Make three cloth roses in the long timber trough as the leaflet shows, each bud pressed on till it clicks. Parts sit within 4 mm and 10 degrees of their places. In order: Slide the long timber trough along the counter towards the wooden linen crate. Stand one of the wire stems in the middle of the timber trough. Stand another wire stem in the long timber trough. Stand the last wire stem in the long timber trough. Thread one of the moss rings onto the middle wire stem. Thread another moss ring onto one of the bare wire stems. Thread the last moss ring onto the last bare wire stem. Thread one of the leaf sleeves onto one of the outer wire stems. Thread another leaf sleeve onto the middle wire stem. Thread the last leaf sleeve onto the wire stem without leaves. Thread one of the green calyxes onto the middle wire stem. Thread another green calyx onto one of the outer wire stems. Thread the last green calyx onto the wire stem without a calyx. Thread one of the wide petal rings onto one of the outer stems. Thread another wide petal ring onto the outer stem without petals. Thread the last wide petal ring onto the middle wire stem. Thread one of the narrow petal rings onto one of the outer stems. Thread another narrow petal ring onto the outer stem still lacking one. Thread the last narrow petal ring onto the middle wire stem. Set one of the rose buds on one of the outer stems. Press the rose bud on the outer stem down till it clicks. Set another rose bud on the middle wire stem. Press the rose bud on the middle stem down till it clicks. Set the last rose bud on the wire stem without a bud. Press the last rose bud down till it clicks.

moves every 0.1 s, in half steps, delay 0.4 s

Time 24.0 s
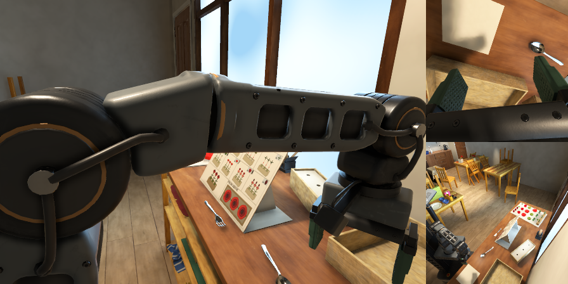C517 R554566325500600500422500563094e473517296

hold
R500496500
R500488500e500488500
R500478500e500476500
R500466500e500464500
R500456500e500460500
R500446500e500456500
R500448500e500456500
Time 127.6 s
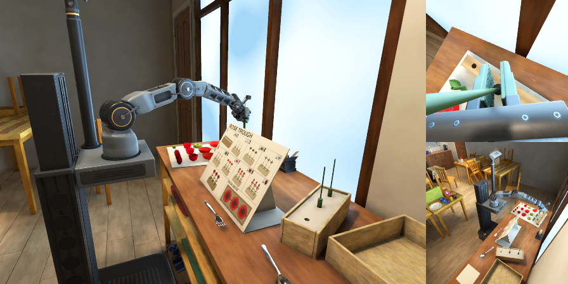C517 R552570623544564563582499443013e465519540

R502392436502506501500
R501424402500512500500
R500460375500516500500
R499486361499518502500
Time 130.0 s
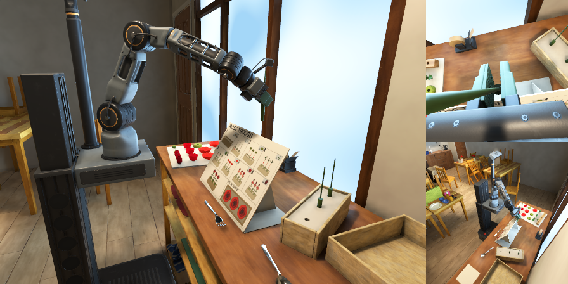C517 R554531474573564524530501405013e439475485

R501502358500520500500
R501508362498520499500
R501536374498516499500
R501570394500514500500
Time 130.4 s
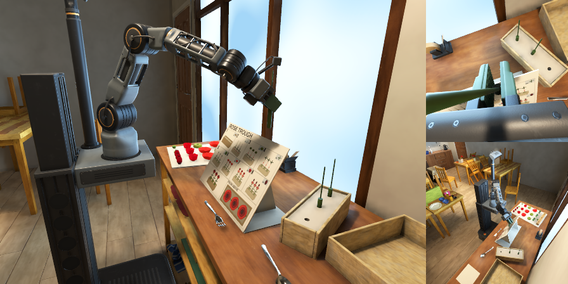C517 R555531444575564514518501402013e443479476

R501606429
R502628460
R501640478
R500638479
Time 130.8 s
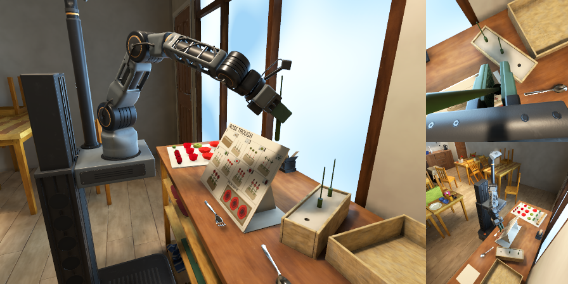C517 R555538418576564505506500400013e449487464

R504626481
R509608484
R515582490
R520556493
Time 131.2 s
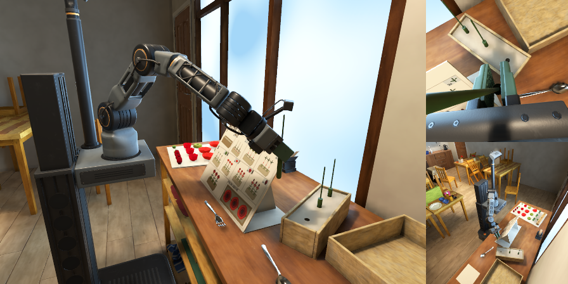C517 R555562411577564504505501400013e454495458

R514526499
R504508500
hold
hold
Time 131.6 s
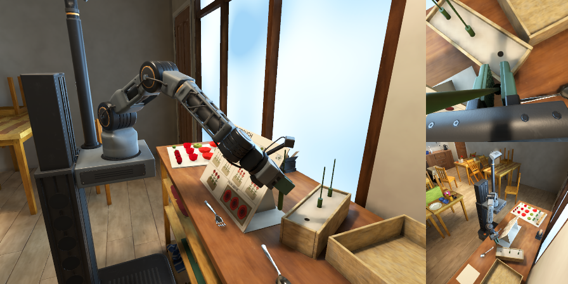C517 R558584408577564504505500400013e461510452

R521500500
R540500502
R556500502
R562500501
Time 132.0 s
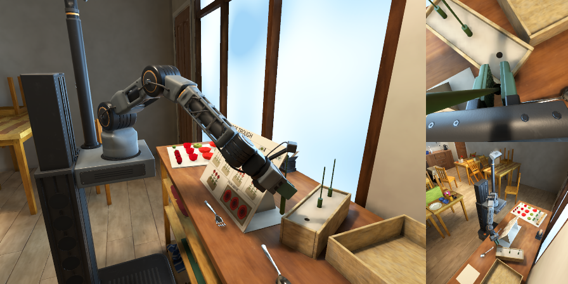C517 R558585408577564504505500400013e461511452

R563502504
R556508502
R538514501
R521520500
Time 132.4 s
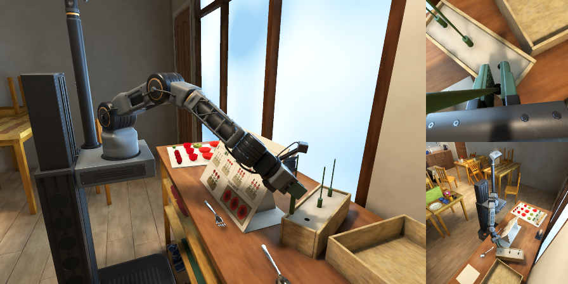C517 R569585409576564504505501400013e466520452

R509514501
R503506499
hold
hold
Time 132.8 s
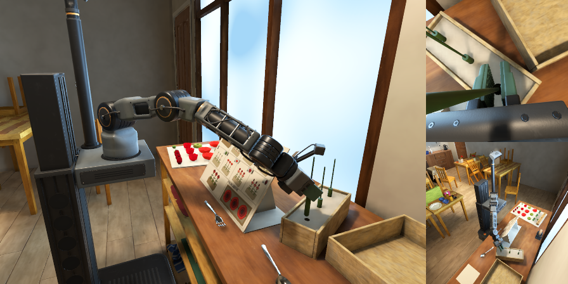C517 R577588409576564504505500400013e470532452

R500502500
R500504500
R500508500
R500508500
R500510500
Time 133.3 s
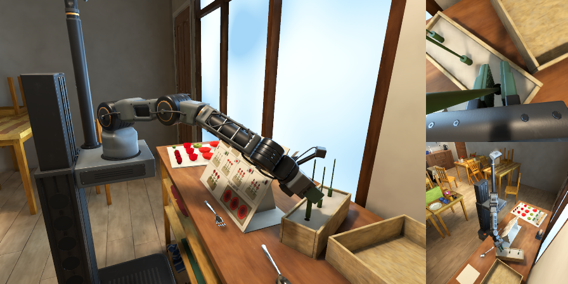C517 R577589409577564504505500400013e471533452

R500508500
R500510500
R500510500
R501510498
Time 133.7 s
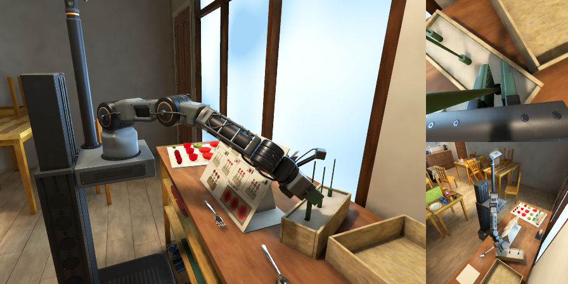C517 R577590409577564504505500400013e471534452

R501504498
hold
hold
R500514500
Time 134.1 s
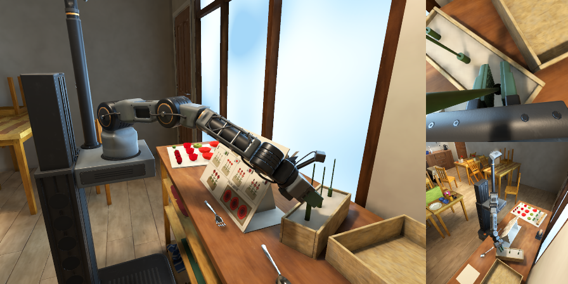C517 R577592409576564504505501400013e471535452

R500528500
R500536500
R500530500
R500524500
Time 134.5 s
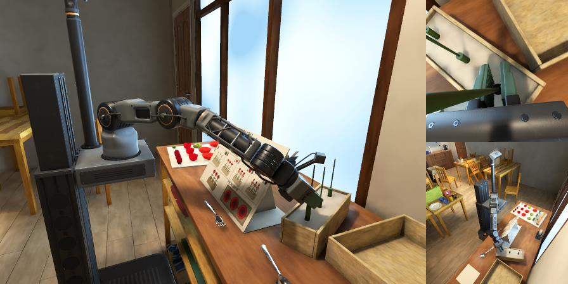C517 R577593409576564504505501400013e471536452

R502518501500500500523
R502510501
hold
hold
